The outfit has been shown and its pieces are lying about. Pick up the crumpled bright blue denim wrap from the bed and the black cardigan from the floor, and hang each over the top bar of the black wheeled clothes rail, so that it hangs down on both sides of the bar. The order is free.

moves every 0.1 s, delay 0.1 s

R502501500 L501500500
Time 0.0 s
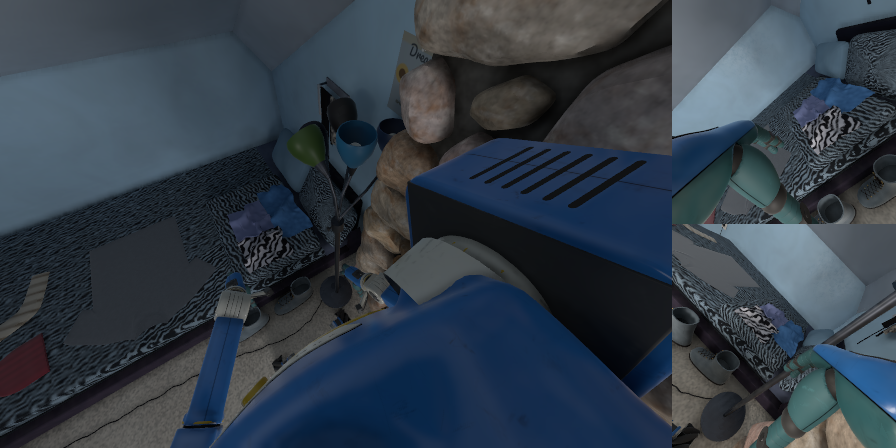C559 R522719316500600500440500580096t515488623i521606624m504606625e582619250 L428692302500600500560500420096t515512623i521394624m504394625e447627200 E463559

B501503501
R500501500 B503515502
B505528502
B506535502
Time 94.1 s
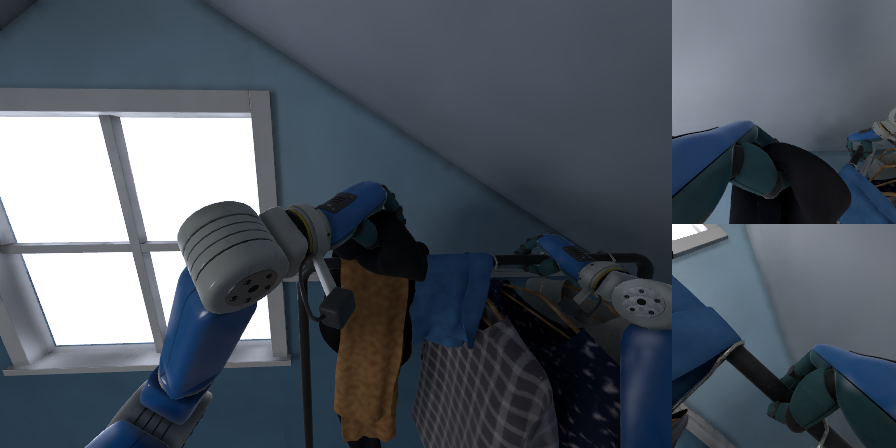C515 R614554374497554584498416554003t515531623i521549624m503548622e597616280 L523530328559560555456580459002t517458623i523442627m505439624e439589306 E497514

L501554492492502507500
L501554493493501507500e496538480
L500553494494500506500i497530485
L500553494495500506500
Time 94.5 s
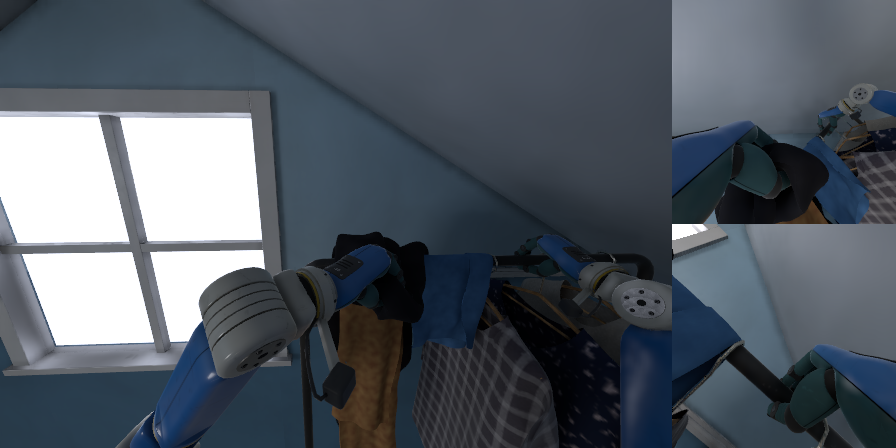C515 R614554374497554584498416554003t515530623i521549624m503548622e597616279 L524550327554569549450573453002t516458623i522443627m505440623e436599301 E497514

L500553496496499505500
L499552497496499504500
L499551498496498504500
L498551499496498504500i497530485
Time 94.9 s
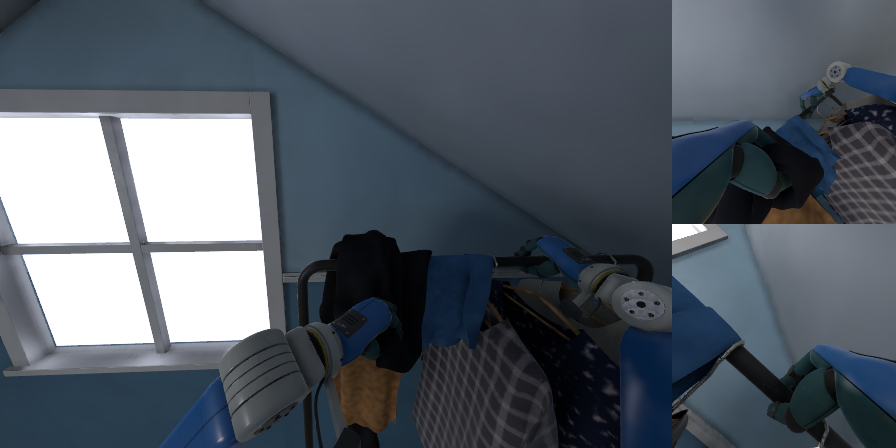C515 R614555374497554584498416554003t515531623i521549624m503548622e597616279 L524575327548575545446566448002t516458623i521443627m505440623e431616289 E497514

L499550499496498504500
L499547500496498504500
L499543502496498503500
L498539504497498503500
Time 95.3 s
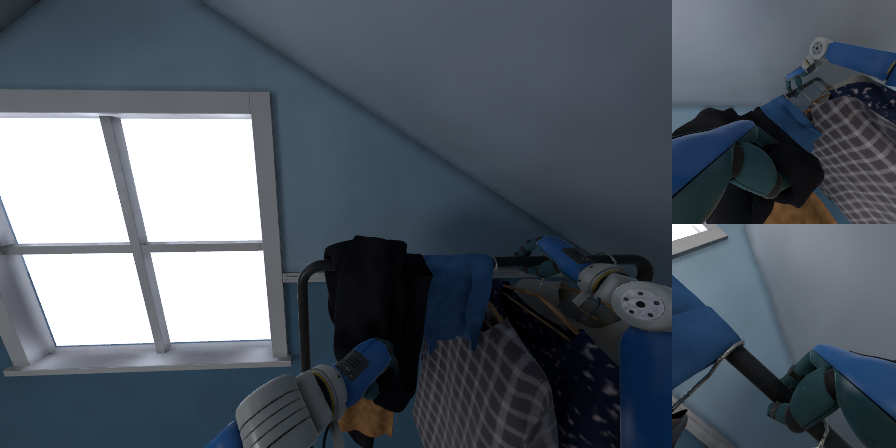C515 R614555374497554584498416554003t515530623i521549624m503548622e597616280 L524594328543580543444561443002t516459623i522443627m505440623e427624279 E497514

Rt503535485i498477488m502495498 L498534506497498503500
L498531506497497503500
L498530507497497502500
L499529507497497502500
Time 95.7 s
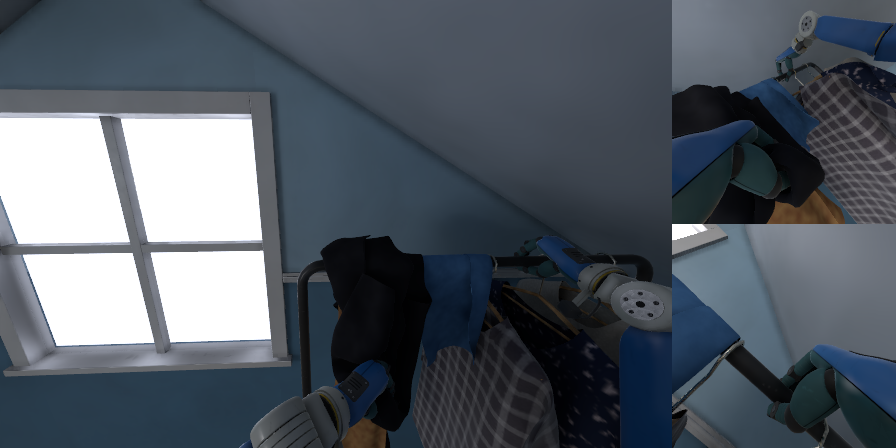C515 R614555374497554584498416554003t515530623i521550625m505548623e597616280 L524608331539582541444557440002t516459623i522443627m505440623e426628274 E497514

L498529508497497502500
L499528508498497502500
L498528507498497502500
L498526507497497502500
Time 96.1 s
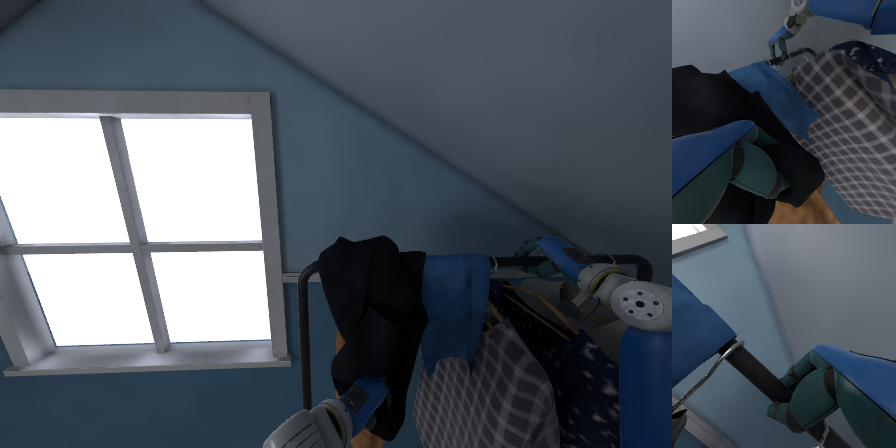C515 R614555374497554584499416554003t515530623i521550625m505548623e597616280 L524618335535584541445554436002t516459623i522443627m505440623e426630271 E497514

L498524506497498502500
L499519504498498501500
L499514503499499501500t504467482
L499507500
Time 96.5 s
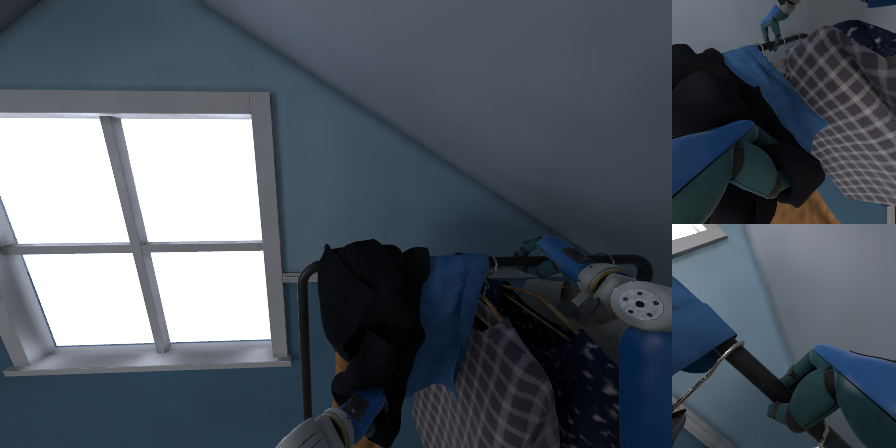C515 R614555374497554584499416554003t515530623i521550625m505548623e597616280 L524629338532586539446550433002t516459623i522443627m505440623e426632267 E497514

L498501499
hold
hold
hold
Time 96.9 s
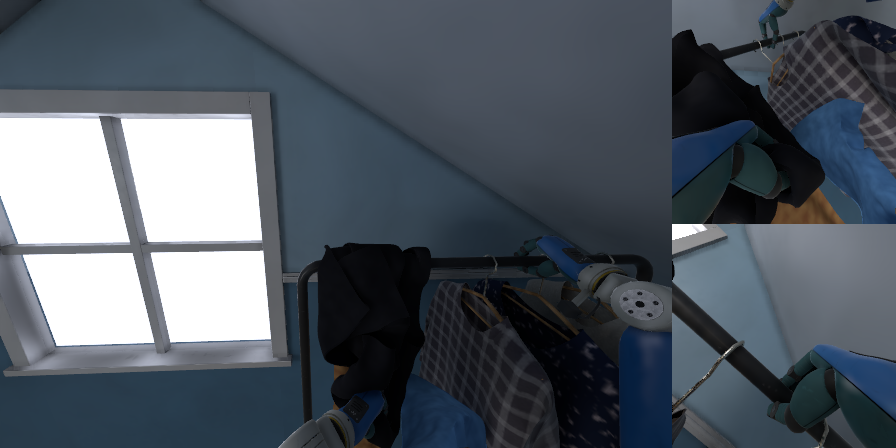C515 R614555374497554584499416554003t515530623i521550625m505548623e597616280 L524630338532586539445550433002t516459623i522443627m505440623e426632267 E497514

hold
hold
hold
hold
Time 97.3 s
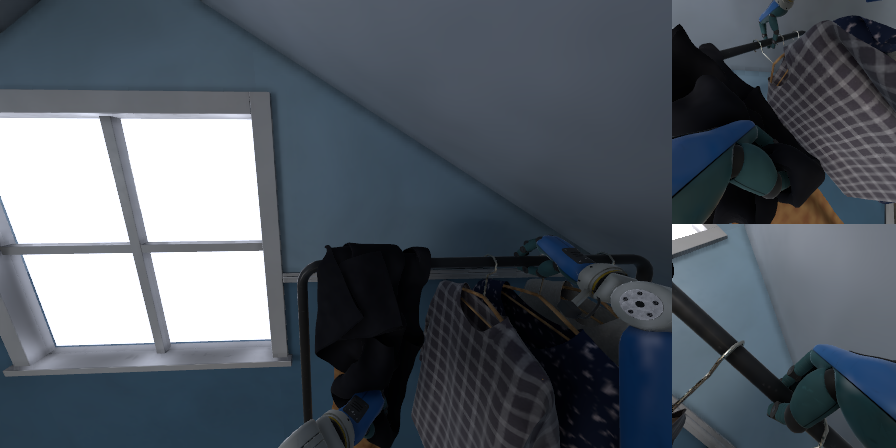C515 R614555374497554584499416554003t515530623i521550625m505548623e597616280 L524630338532586539445550433002t516459623i522443627m505440623e426632267 E497514

hold
hold
hold
hold
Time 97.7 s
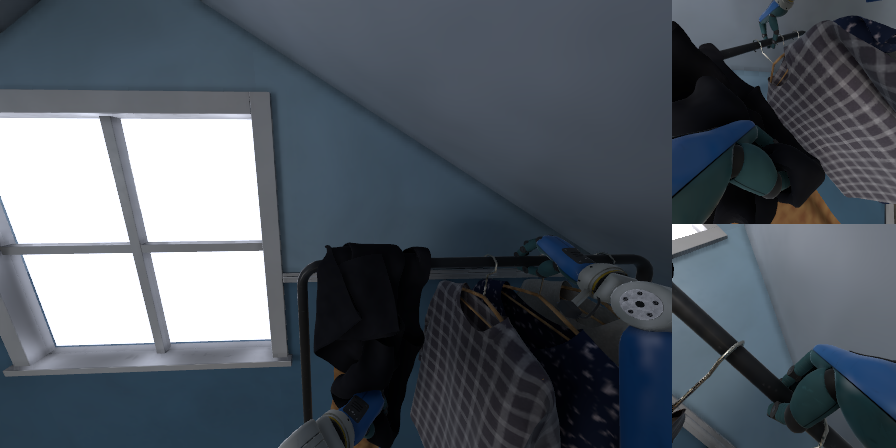C515 R614555374497554584499416554003t515530623i521550625m505548623e597616280 L524630338532586539445550433002t516459623i522443627m505440623e426632267 E497514

hold
hold
hold
hold
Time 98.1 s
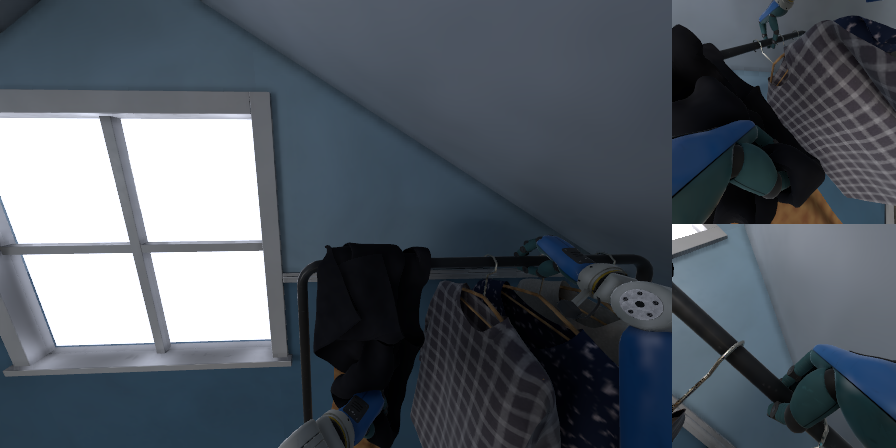C515 R614555374497554584499416554003t515530623i521550625m505548623e597616280 L524630338532586539445550433002t516459623i522443627m505440623e426632267 E497514

hold
hold
hold
hold
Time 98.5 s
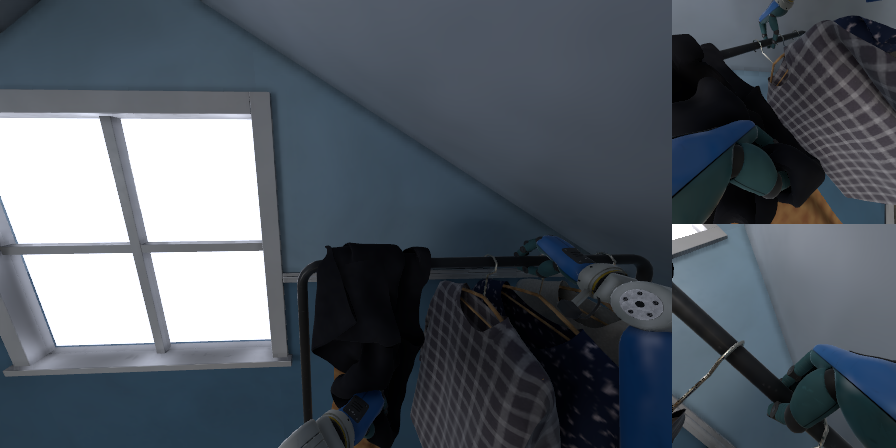C515 R614555374497554584499416554003t515530623i521550625m505548623e597616280 L524630338532586539445550433002t516459623i522443627m505440623e426632267 E497514

hold
hold
hold
hold
hold
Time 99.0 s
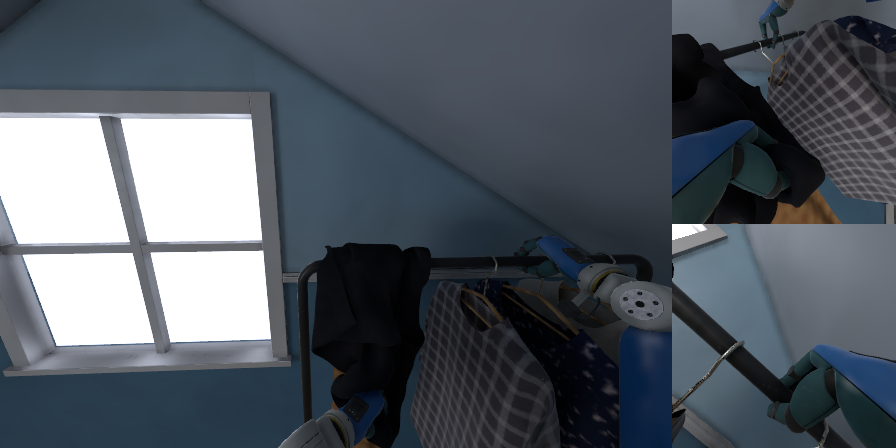C515 R614555374497554584499416554003t515530623i521550625m505548623e597616280 L524630338532586539445550433002t516459623i522443627m505440623e426632267 E497514

L498492496
L497486495501500499500
L497479494502500498500
L496475493502501498500
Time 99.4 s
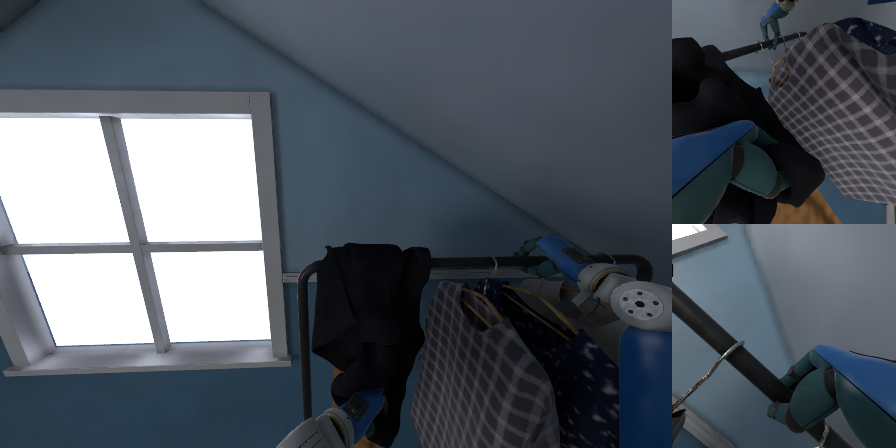C515 R614555374497554584499416554003t515530623i521550625m505548623e597616280 L524627338533586540446551434002t516459623i522443627m505440623e426632268 E497514

L496470493502502498500
L496468493503502498500
L496467493503501497500e498493511
L496469493503501498500e499493511
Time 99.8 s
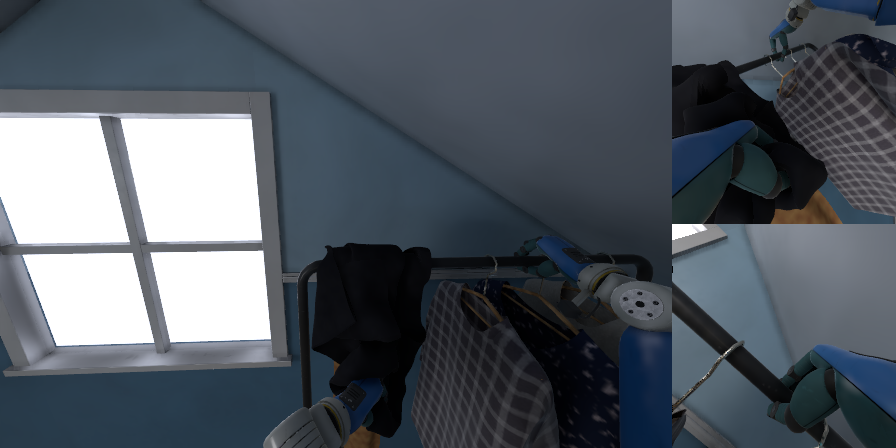C515 R614555374497554584499416554003t515530623i521550625m505548623e597616280 L523616336536584542446555436002t516459623i522443627m505440623e425630271 E497514

L496469493502501498500e499493512
L496472494502501498500e500493511
L497474496502501498500e500493511
L497476497502501499500e501493511
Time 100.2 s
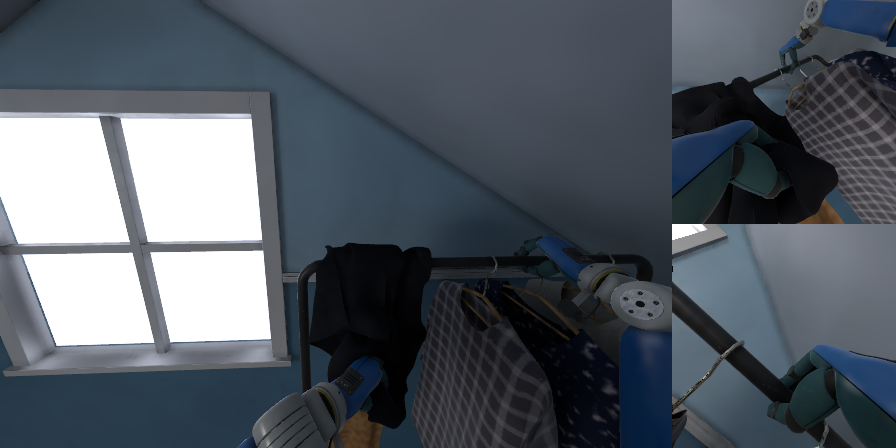C515 R614554374497554584499416554003t515530623i521550625m505548623e597616280 L522605335539581544447558439003t516459623i522443627m505440623e425627275 E497514

L497476497502501499500e501492512
L497477496502501499500e501492511
L497477497502501498500e501492511
L497477497
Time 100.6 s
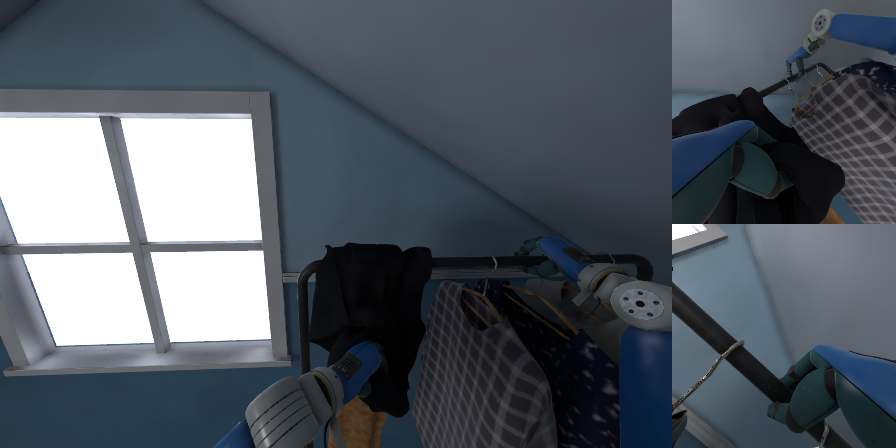C515 R614554374497554584499416554003t515530623i521550625m505548623e597616280 L522596335541580545447561441003t516459623i522443627m505440623e426624280 E497514

L497477497501501499500
L497477497502501499500
L497479497502501498500
L497481497
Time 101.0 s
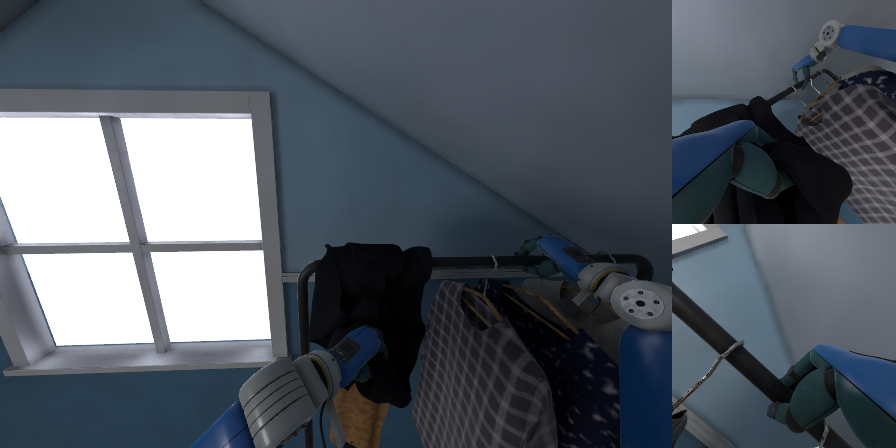C515 R614554374497554584499416554003t515530623i521550625m505548623e597616280 L521588335543578546447563443003t516459623i522443627m505440623e427620284 E497514

L497485496501501499500
L498488496
L497492497
L498495497
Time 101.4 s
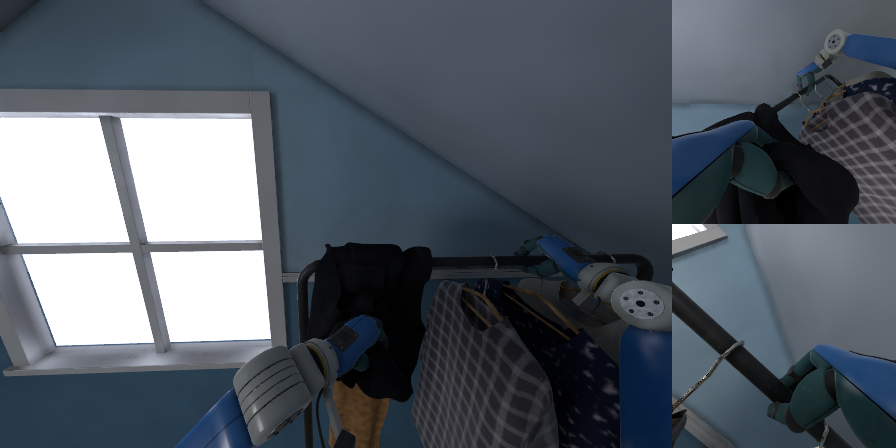C515 R614554374497554584499416554003t515530623i521550625m505548623e597616280 L521583335544577546447564444003t516459623i522443627m505440623e427618285 E497514

hold
hold
hold
hold
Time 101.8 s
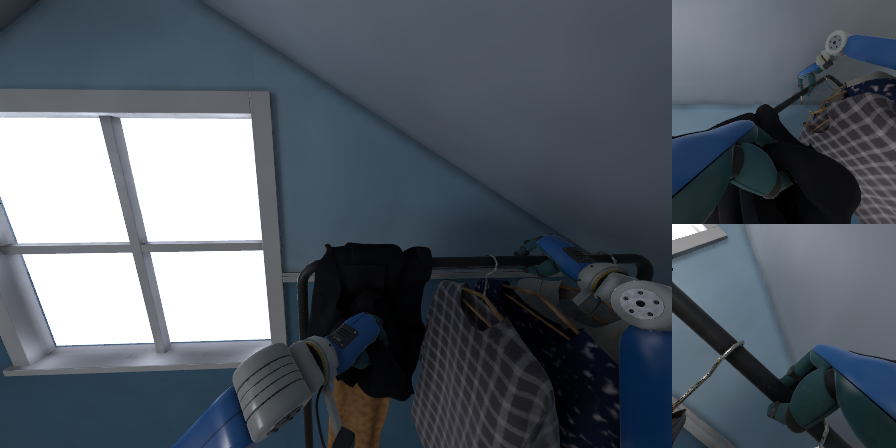C515 R614554374497554584499416554003t515530623i521550625m505548623e597616280 L521583335544577546447564444003t516459623i522443627m505440623e427618286 E497514

hold
hold
hold
hold
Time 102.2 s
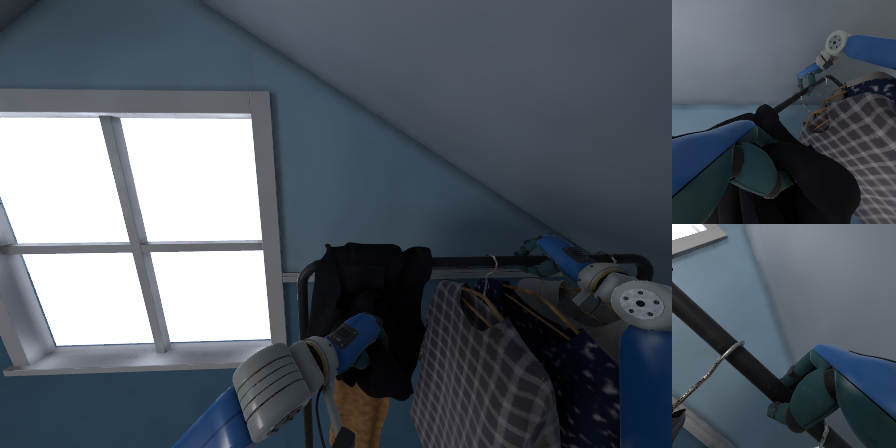C515 R614554374497554584499416554003t515530623i521550625m505548623e597616280 L521583335544577546447564444003t516459623i522443627m505440623e427618286 E497514

hold
hold
hold
hold
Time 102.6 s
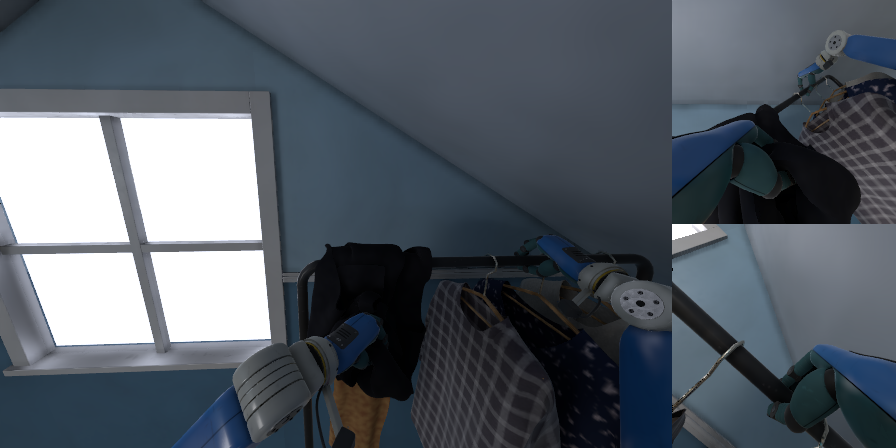C515 R614554374497554584499416554003t515530623i521550625m505548623e597616280 L521583335544577546447564444003t516459623i522443627m505440623e427618286 E497514

hold
hold
L498490496501501499500
L498482496502501498500
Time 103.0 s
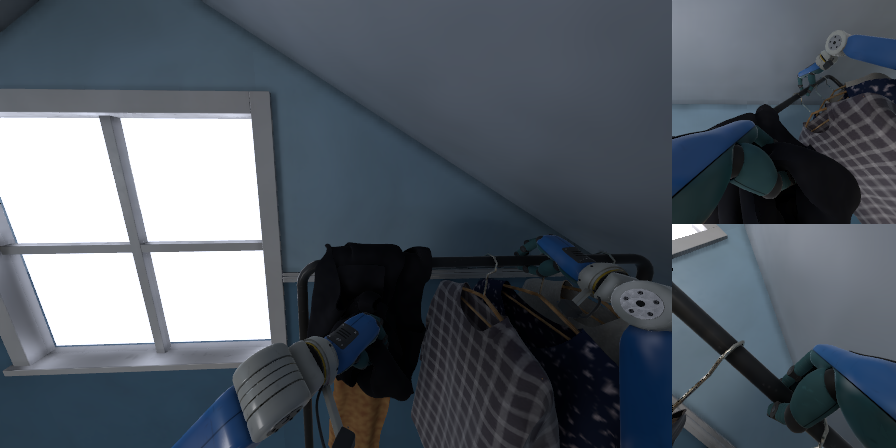C515 R614554374497554584499416554003t515530623i521550625m505548623e597616280 L521583335544577546447564444003t516459623i522443627m505440623e427618286 E497514

L498473495504501497500
L498468494504502496500
L497463494505502496500
L497460494505502496500
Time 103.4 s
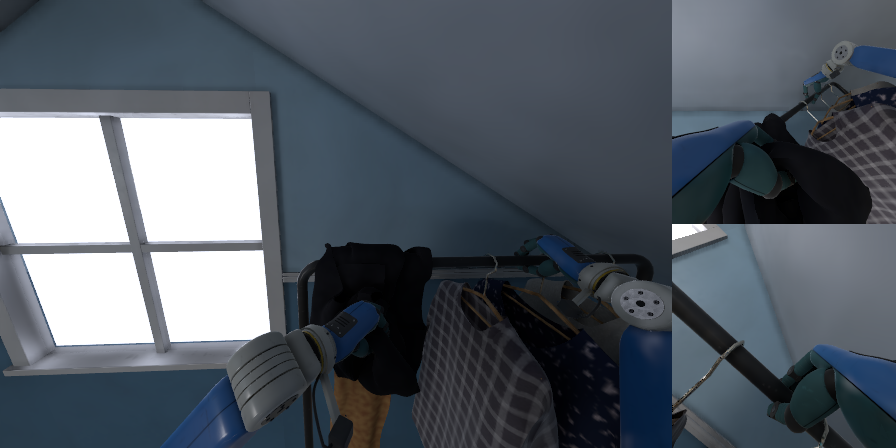C515 R614554374497554584499416554003t515530623i521550625m505548623e597616280 L521574334548574548449568447003t516459623i522443627m505440623e428615289 E497514

L498460495505502495500
L498461495505502495500
L497464497505501495500
L496467497506500495500
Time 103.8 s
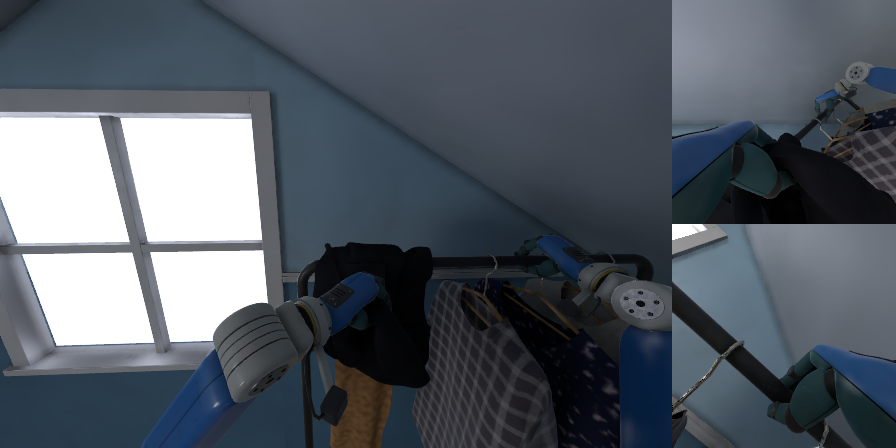C515 R614554374497554584499416554003t515530623i521550625m505548623e597616280 L521557334554567552452575454003t516459623i522443627m505440624e431607296 E497514

L496471498506499495500
L496473499506499495500
L497473500505499495500
L497473500505499494500
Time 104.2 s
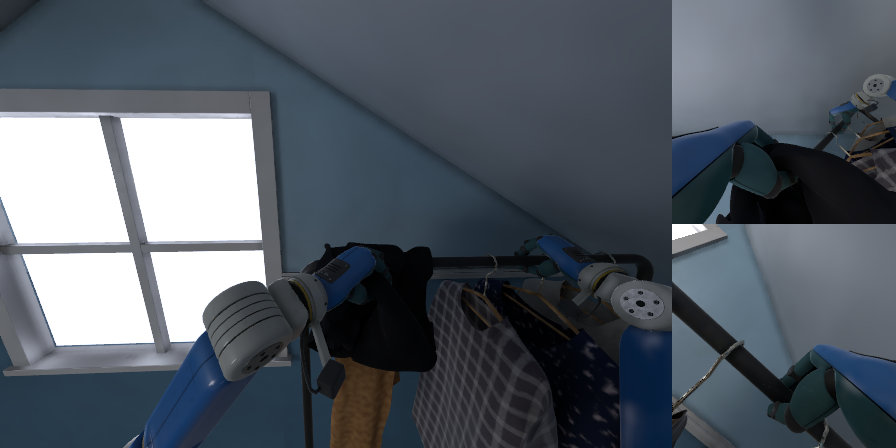C515 R614554374497554584499416554003t515530623i521550625m505548623e597616280 L521546335557559557458581459002t516458623i522443627m505439624e433604298 E497514

L497474499505499494500m500509496
L496475499506498495500
L496476499506498495500
L496478499505499495500
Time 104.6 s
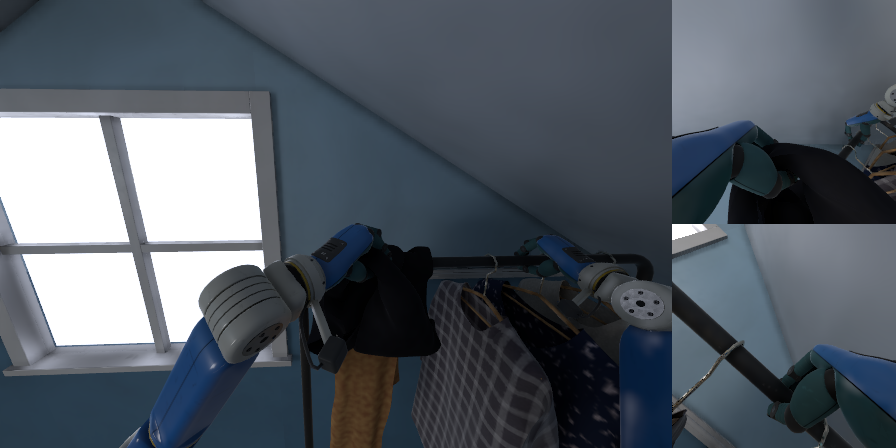C515 R614554374497554584499416554003t515530623i521550625m505548623e597616280 L520537336560551562464586464002t516458623i522443627m504439624e435601300 E497514

L497482499504499496500
L497486498
L497491497
L497495496501500499500
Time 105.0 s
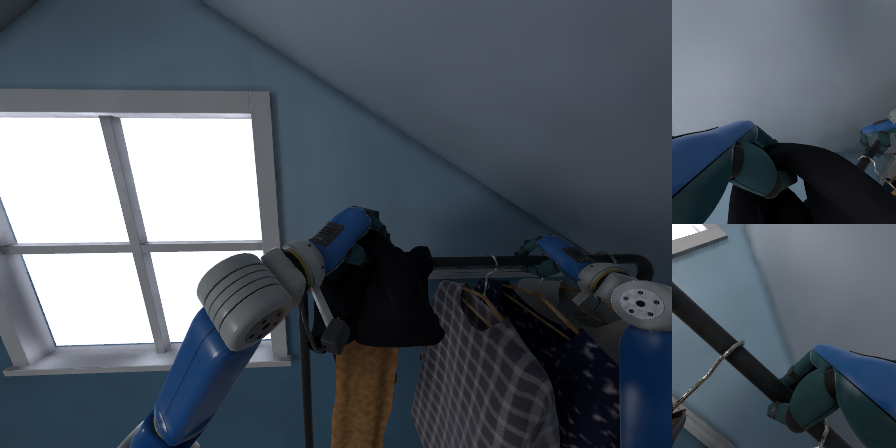C515 R614554374497554584499416554003t515530623i521550625m505548623e597616280 L520531337561546564468589467002t516458623i522443627m504439624e436600301 E497514

hold
hold
hold
hold
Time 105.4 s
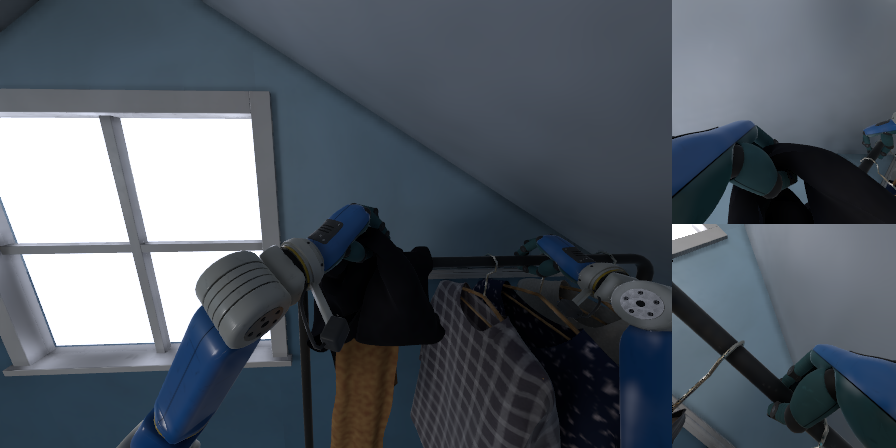C515 R614554374497554584499416554003t515530623i521550625m505548623e597616280 L520530337562545564469589467002t516458623i522443627m504439624e437600301 E497514

hold
hold
hold
Rt504535484m499496497
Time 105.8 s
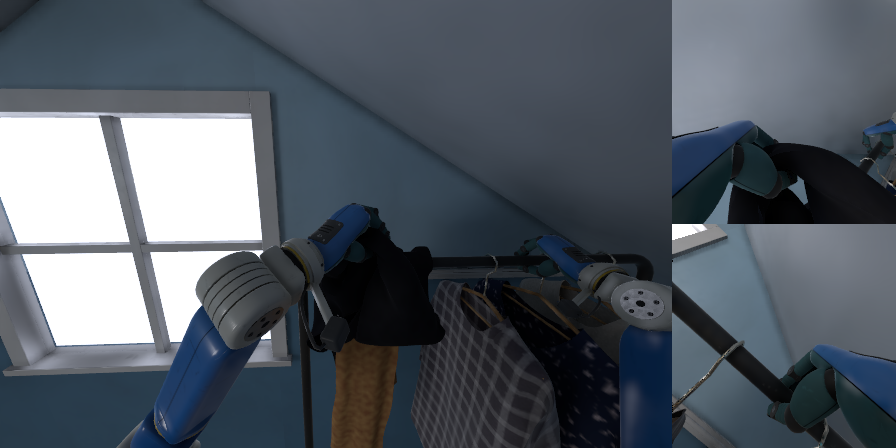C515 R614554374497554584499416554003t515530623i521550625m505548623e597616280 L520530337562545564469589467002t516458623i522443627m504439624e437600301 E497514

hold
hold
Rt503528490i498481491m500498499
Rt501511497i499492497m500499500 L498497496
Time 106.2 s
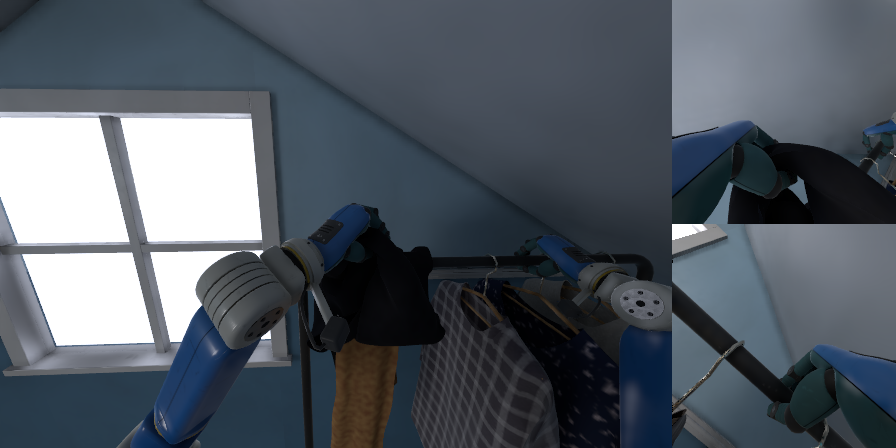C515 R614554374497554584499416554003t515530623i521550625m504548623e597616280 L520530337562545564469589467002t516458623i522443627m504439624e437600301 E497514

Rt500499500i500501500m500501500
Rt500498500i500502500m500503500
Rt500497500i500505500m500505500
Rt500489500i501522500m500518501
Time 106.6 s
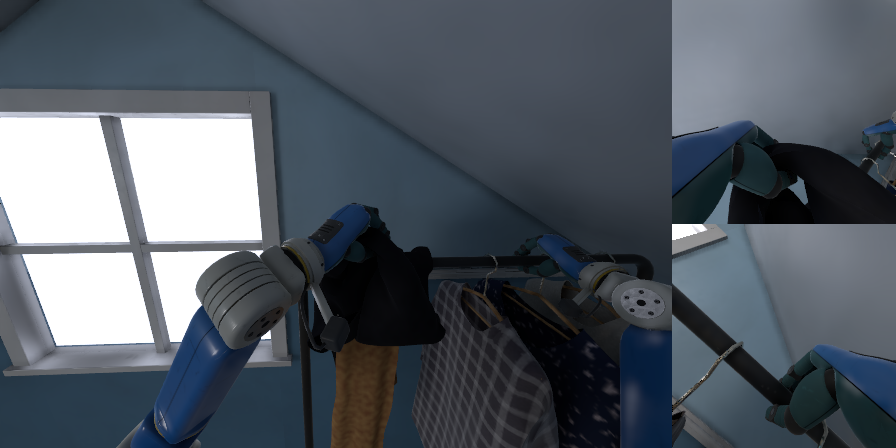C515 R614554374497554584498416554011t515525624i521552625m504550623e597616280 L520530337562545564469589467002t516458623i522443627m504439624e437600301 E497514

Rt500475499i500532500m500534501
Rt501475499m501530501
Rt500490500
Rt500504500m500505500
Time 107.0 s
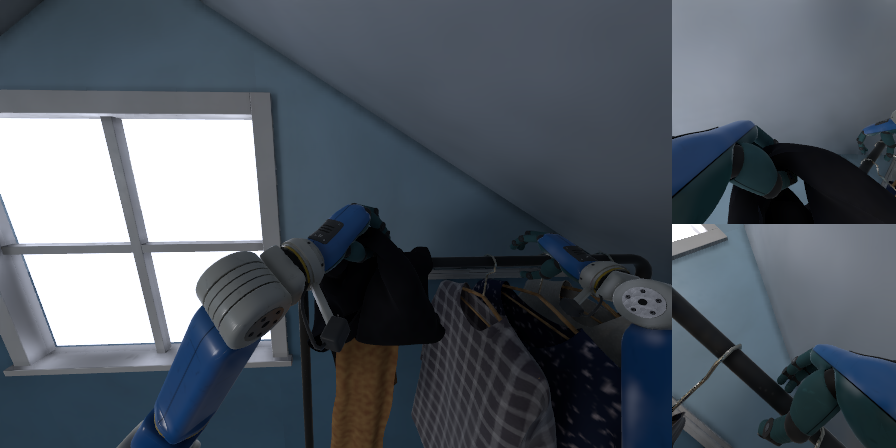C514 R614553374497554584498416554065t515502624i521582625m504582625e598616281 L520530337562545565469589467002t516458623i522443627m504439624e437600302 E497514

hold
hold
hold
hold
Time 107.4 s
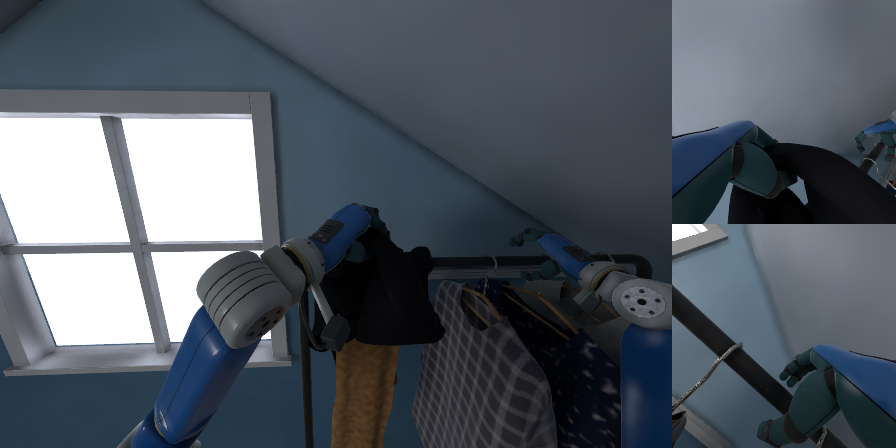C514 R614553374497554584498416554061t515509624i521584625m504584625e598616280 L520530337562545564469589467002t516458623i522443627m504439624e437600302 E497514

hold
hold
R498498499
hold
R498498499
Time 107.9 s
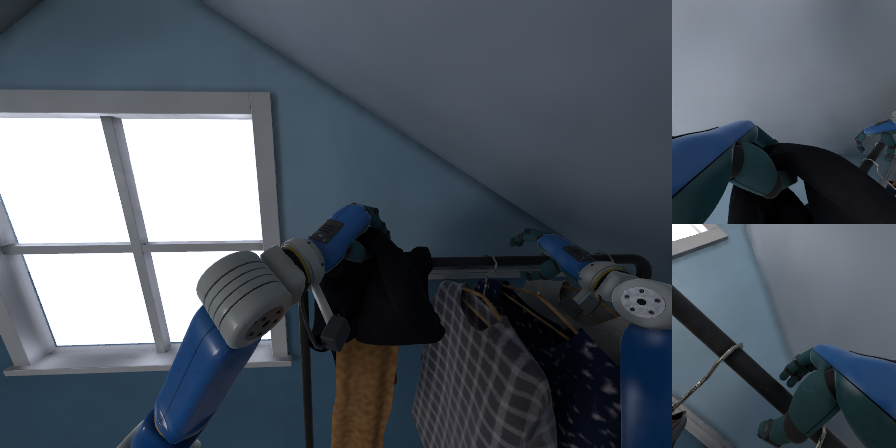C514 R614553374497554584498416554061t515509624i521584625m504584625e598616281 L520530337562545564469589467002t516458623i522443627m504439624e437600302 E497514

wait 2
R498495492
R498492484
R498489476
R497487471
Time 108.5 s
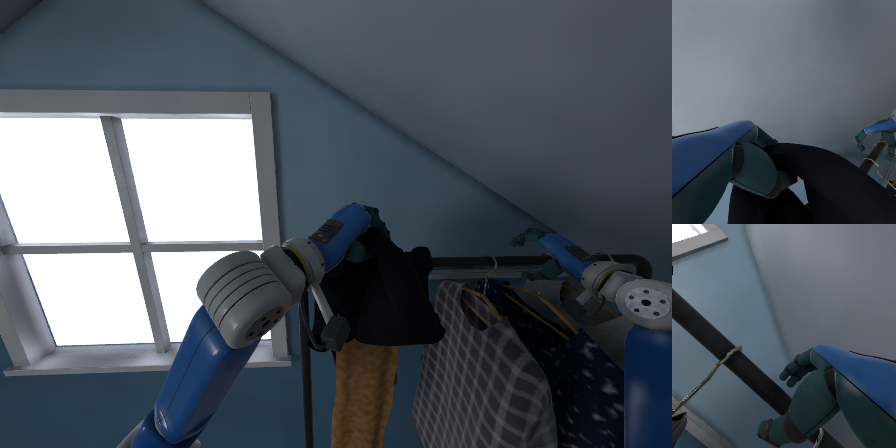C514 R614553372497554584498416554061t515509624i521584625m504584625e598616280 L520530337562545564469589467002t516458623i522443627m504439624e437600302 E497514

R495485468
R492486467498500500500e506499496
R483488468496501500500
R474490471493501500500
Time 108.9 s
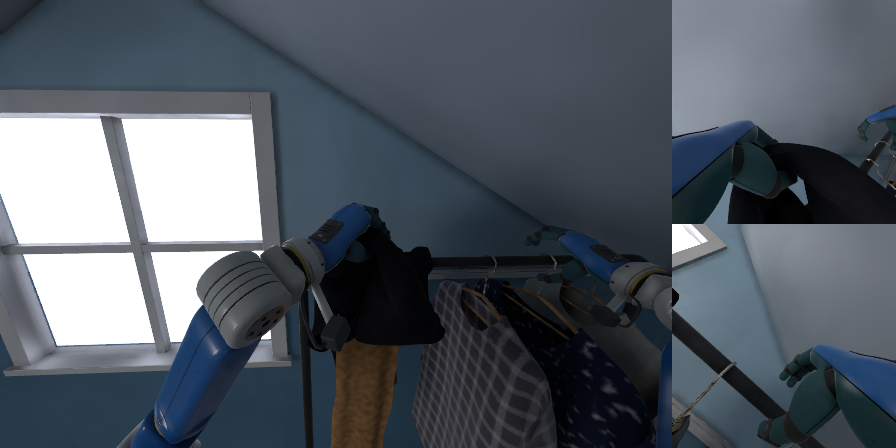C514 R612548359497556583498417556060t515509624i521584625m504584625e601616277 L520530337562545565469589467002t516458623i522443627m504439624e437600302 E497514

R463493475490501500500
R456496478488502500500
R453503481487502499500
R453510484486502499500e501487512
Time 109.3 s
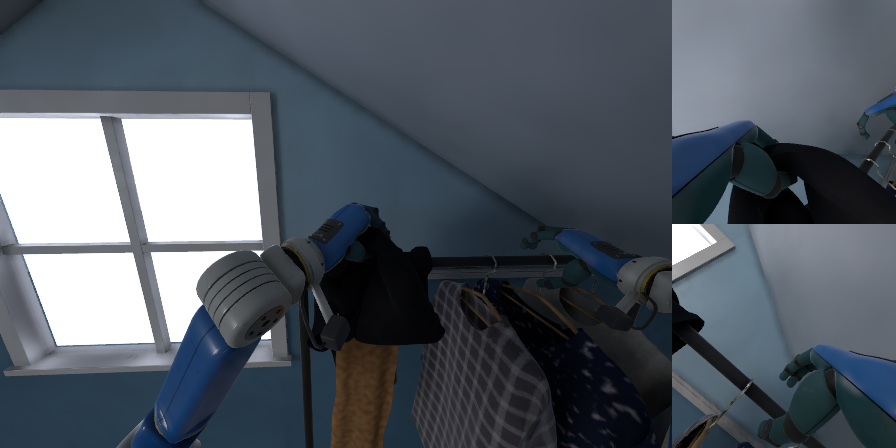C514 R600546351499565576500424565060t515509624i521584625m504584625e604613278 L520530337562545565469589467002t516458623i522443627m504439624e437600302 E497514

R458520488486502500500
R465529492487503501500
R472539495488502501500
R476546497488502501500
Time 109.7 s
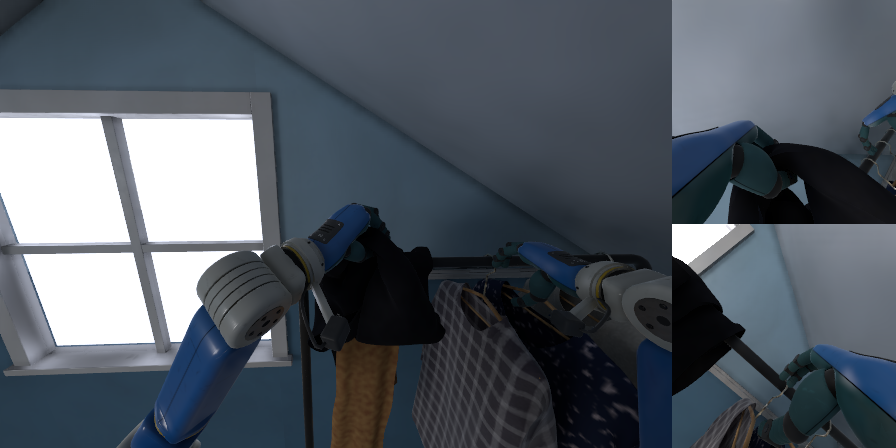C514 R584555346502578563502437577060t515509624i521584625m504584625e604610281 L520530337562545565469589467002t516458623i522443627m504439624e437600302 E497514

R479550498489501501500
R481551497491501502500
R483553497492500504500
R484554496494499505500
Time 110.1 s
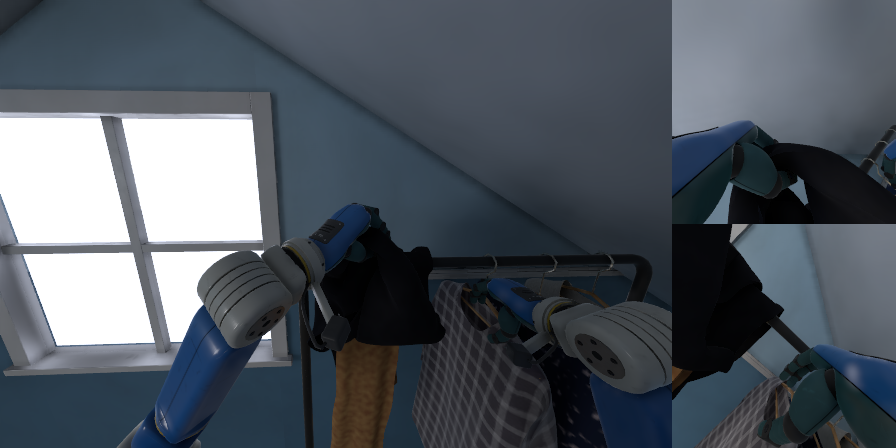C514 R575575345501586551505449586060t515509624i521584625m504584625e600619274 L520530337562545564469589467002t516458623i522443627m504439624e437600302 E497514

R486554496495499507500
R487554495496499508500
R488552495497499509500
R489551496497499509500
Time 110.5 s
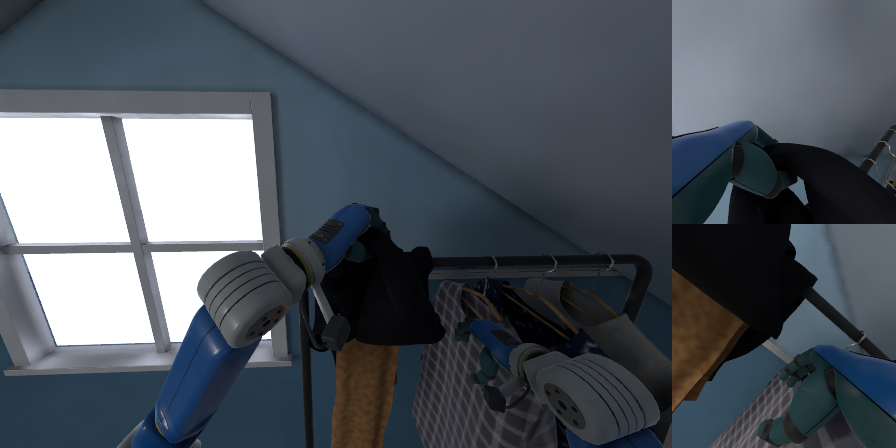C514 R569600343491589544509457590060t515509624i521584625m504584625e591635253 L520530337562545564469589467002t516458623i522443627m504439624e437600302 E497514

R490546497498500511500
R491540498499501513500
R492532500500502515500
R493526501501503516500
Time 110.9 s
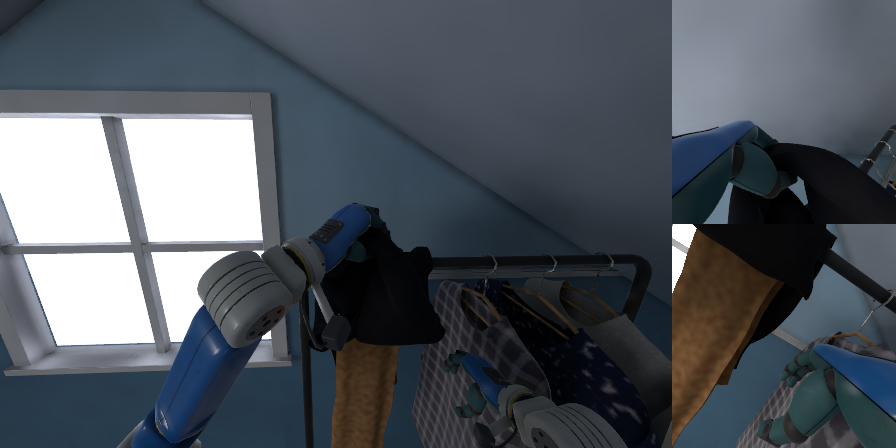C514 R566616343479589542515461591060t515509624i521584625m504584625e584640241 L520530337562545564469589467002t516458623i522443627m504439624e437600302 E497514

R494522502502505517500e480506478
R494520503502506518500e488503479
R494519503502506518500e495501480
R495520503502506518500e498500481
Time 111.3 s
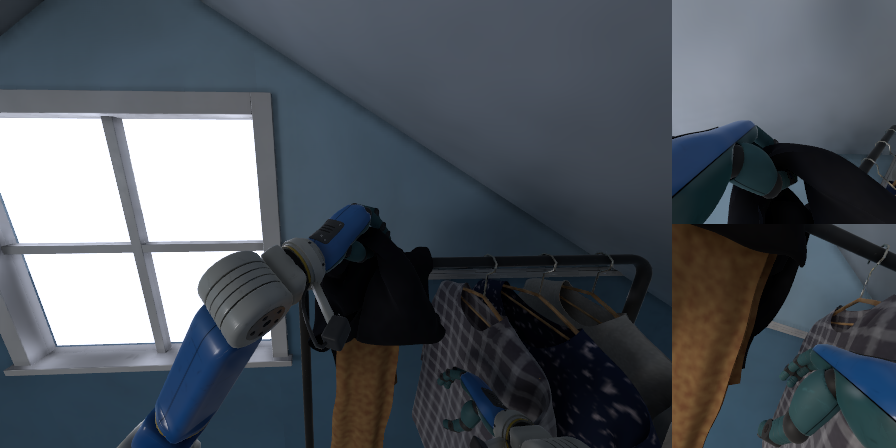C514 R563626344462581545529464589060t515509624i521584625m504584625e577643232 L520530337562545564469589467002t516458623i522443627m504439624e437600302 E497514

R494520502502505519500e498500483
R494520502502505519500e498499484
R494519503502506519500e498499486
R494520503502506518500e498499488
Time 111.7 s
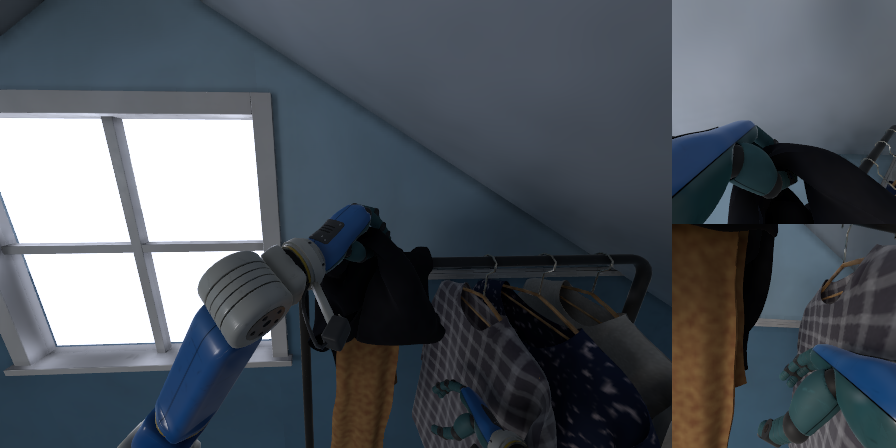C514 R560635346445566551546473585060t515509624i521584625m504584625e576642223 L520530337562545564469589467002t516458623i522443627m504439624e437600302 E497514

R494520503502506518500e499499490
R494520502502505518500e499499491
R493519503502505518500e499499493
R493520502502506518500e498500495
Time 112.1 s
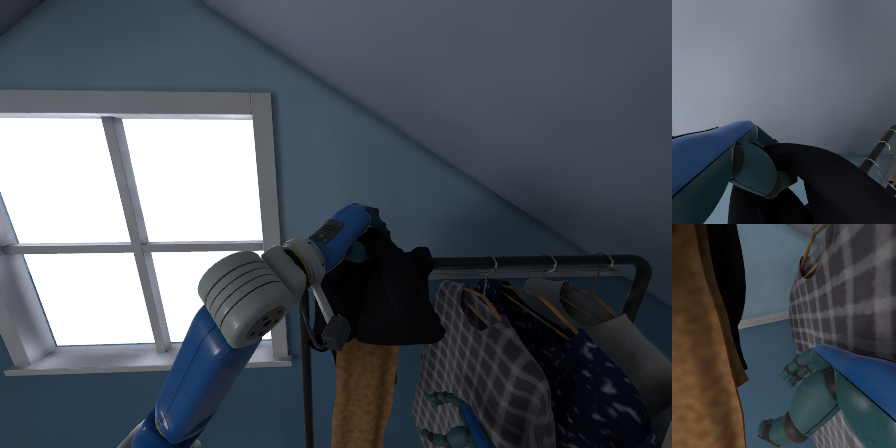C514 R558642348435551557556482581060t515509624i521584625m504584625e576642220 L520530337562545564469589467002t516458623i522443627m504439624e437600302 E497514

R494518502501505517500
R494517502501505516500e496501499
R495513502501504513500e497500500
R495510501501503510500e499500500
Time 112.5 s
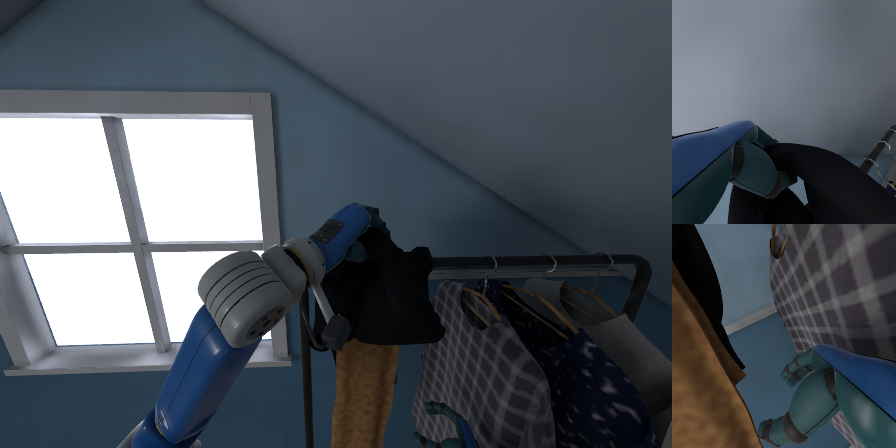C514 R555650350429532563566496575060t515509624i521584625m504584625e574642218 L520530337562545565469589467002t516458623i522443627m504439624e437600302 E497514

R498505500
hold
hold
hold
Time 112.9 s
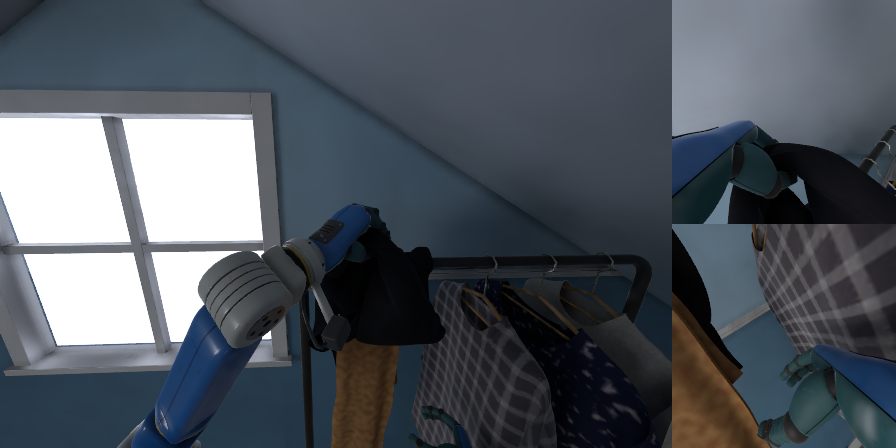C514 R554652350428527564567500574060t515509624i521584625m504584625e575642218 L520530337562545565469589467002t516458623i522443627m504439624e437600302 E497514

hold
hold
R499498499
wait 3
R499498499
R499495502t500504500i500498500m500499500
R498489507t501516499i500490500m500495500
R497483513t500505500i500497500m500499500
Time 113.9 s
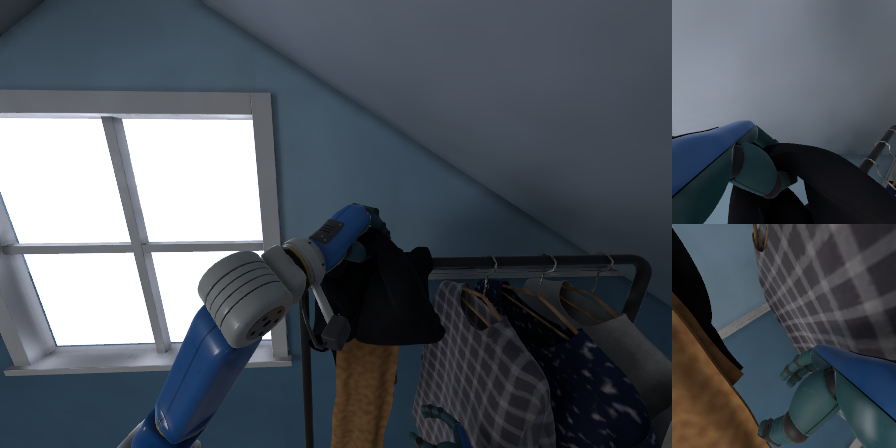C514 R554650352428527564567500574054t515513624i521582625m504583625e574642220 L520530337562545565469589467002t516458623i522443627m504439624e437600302 E497514

R497478517t501517498i500489499m500493499e498503520
R497474521t500496500i500501500m500498500e505501525
R496472522e510500528
R495474522t499491501m500501501e507500529
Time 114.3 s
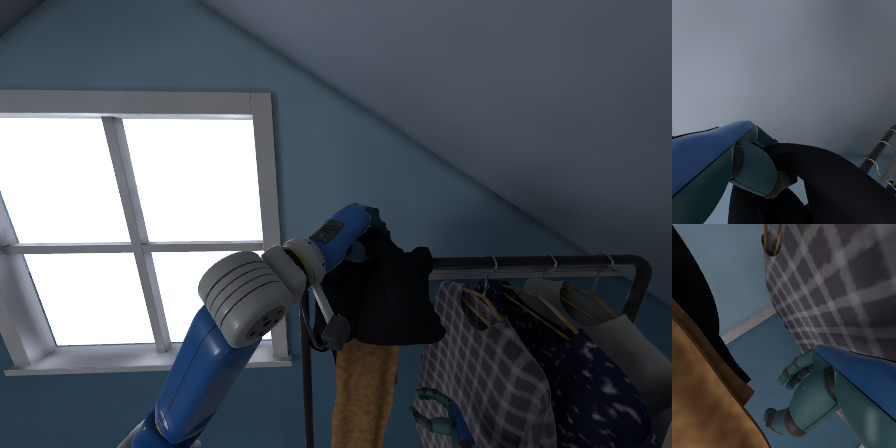C514 R553643359428527564567500574041t516521624i521576625m504579625e574643226 L520530337562545565469589467002t516458623i522443627m504439624e437600302 E497514

R495479521501499500500e503500528
R494484520501498500500e503498526
R492489517500497500500e505497523
R490493512500496500500e506497518
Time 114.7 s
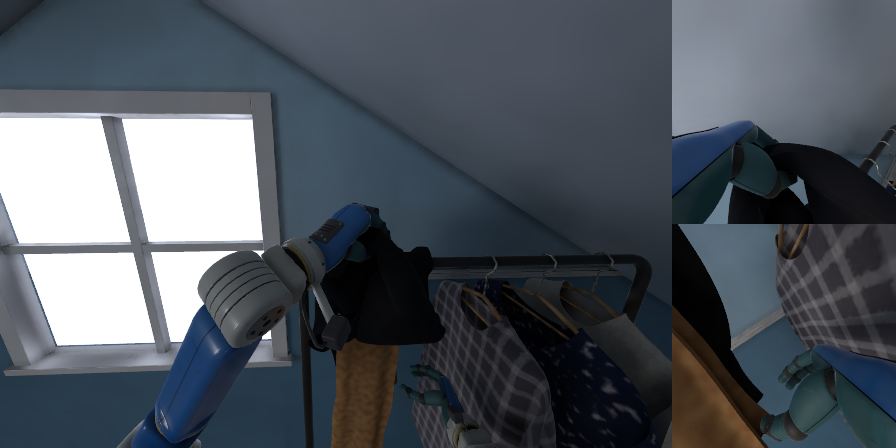C514 R551635368427527563565500576050t515514624i521579625m504579625e577642238 L520530337562545565469589467002t516458623i522443627m504439624e437600302 E497514

R488496506500495500500
R486497502500495500500
R484498499500495500500
R484498497500495500500
